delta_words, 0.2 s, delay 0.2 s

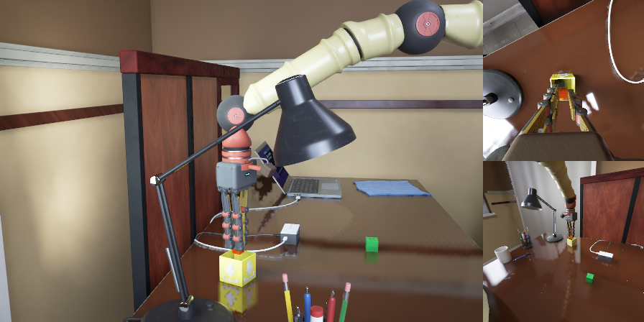R -10 341 949, 1 100 0, 54 -1 84, 20. Camera 1187, 0 17 99, 100 1 0

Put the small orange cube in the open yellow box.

R left 2 down 23 tipaway 0 close 5
